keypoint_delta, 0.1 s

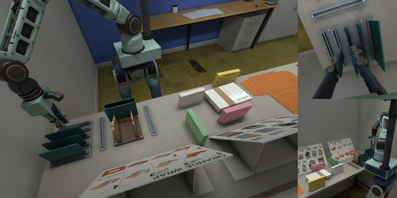R -423 476 324, 1 100 1, 26 0 -97, 21. Base. Camera 638, -6 73 68, 100 8 0

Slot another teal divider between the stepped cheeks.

R478511490498500499498500499 B500500500
